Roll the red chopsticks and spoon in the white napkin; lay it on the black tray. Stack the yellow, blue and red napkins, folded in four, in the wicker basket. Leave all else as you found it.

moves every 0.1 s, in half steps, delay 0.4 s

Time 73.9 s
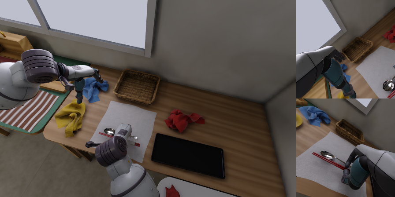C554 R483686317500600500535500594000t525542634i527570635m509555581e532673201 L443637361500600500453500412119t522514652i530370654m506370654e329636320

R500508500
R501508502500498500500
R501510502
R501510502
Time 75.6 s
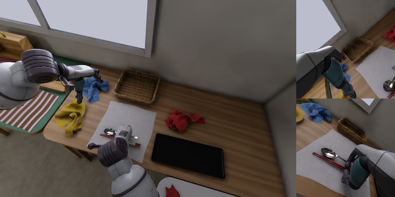C554 R484692318501600500533500595000t525542634i527570635m509555581e532674199 L443637361500600500453500412119t522514652i530370654m506370654e329636320

Rt500495500i499506500m500500501
Rt500496500i499507500m500499506
Rt500498500m500500507
Rm500500508
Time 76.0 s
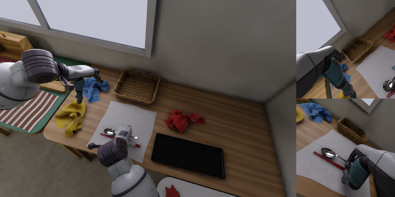C554 R484692318501600500533500595001t524541634i527571635m509555581e532674199 L443637361500600500453500412119t522514652i530370654m506370654e329636320

Rt500501500m499500506
Rm499500505
hold
hold
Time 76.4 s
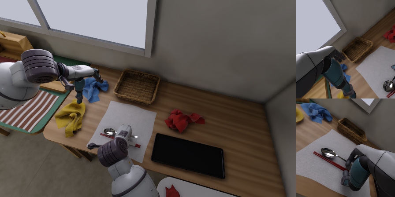C554 R484692318501600500533500595008t524537634i526577635m509554586e532674199 L443637361500600500453500412119t522514652i530370654m506370654e329636320

hold
hold
R500474500
R502448499500498500500
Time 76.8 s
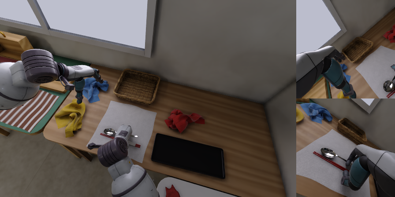C554 R484692318501600500533500595008t524538634i526578636m508555592e532674199 L443637361500600500453500412119t522514652i530370654m506370654e329636320

R509436492
R519444481498496501500e529476501
R541452463498494501500e544470473
R561458446498492501500e555468445
R564466440e554470434
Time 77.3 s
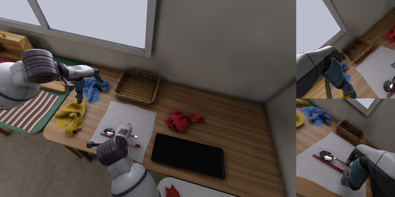C554 R484685317501600500532499595008t524538634i526578636m508555592e532672201 L443637361500600500453500412119t522514652i530370654m506370654e329636320

R557470444
R550476451500498500500
R540482459
R524490474
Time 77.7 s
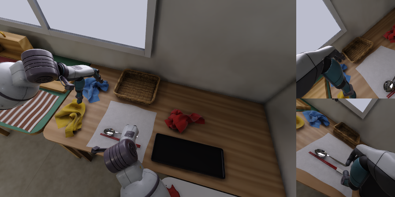C554 R493675309500600500528500596008t524538634i526578636m508555592e540667196 L443637361500600500453500412119t522514652i530370654m506370654e329635320

R510496489
hold
hold
hold
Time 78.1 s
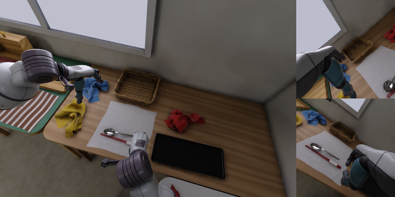C554 R503670299500600500527500596008t524538634i526578636m508555592e549662183 L443637361500600500453500412119t522514652i530370654m506370654e329635320

Rt500496505i499505507m500500505
Rt500483516i499521517m499502524
Rt499464519i501539518m498527550
Rt501456513i501539510m498566554
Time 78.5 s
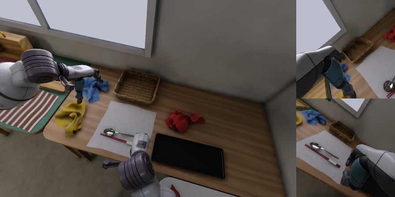C554 R503670298500600500527500596008t524538634i526578636m508555592e550661182 L443637361500600500453500412119t522514652i530370654m506370654e329635320

Rt499466504i505526502m499564536
Rt498482498m500544511
Rt497493498i503506499m500522500
hold
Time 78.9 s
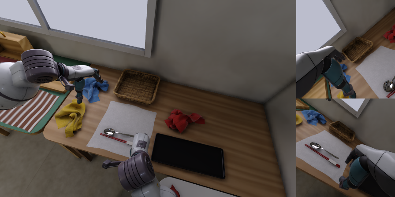C554 R503670298500600500527500596054t524513652i525609655m507566632e550661182 L443637361500600500453500412119t522514652i530370654m506370654e329635320

Rt499503501i501500500m500501500
Rt500508501i500496500m500491500 L501504494t500497501i500503501m500504500
Rt500511501i500493500m500488500 L502510485500498500500t500493501i500507501m500507500
R498502501t500511500i500492499m500488500 L504516476500496500500t500490501i500510501m500510500
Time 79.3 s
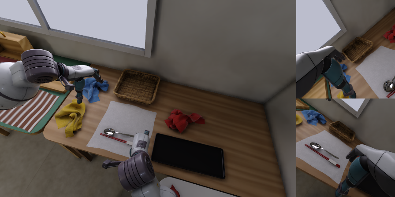C554 R503670298500600500527500596119t522487652i530628654m506626654e549661182 L443637361500600500453500412119t522514652i530370654m506370654e329635320

Rt500510500i500494499m500489500 L505516474t500489500i500510500m500511500
Rt500510500i500494499m500489500 L505518474500496500500t500490500i500510500m500511500
Rt500511500i500492500m500489500 L506518475t499490500i500510500m500511500
R499502498t500511500i500490500m500489500 L505520474500496500500t500489500i500511500m500511500
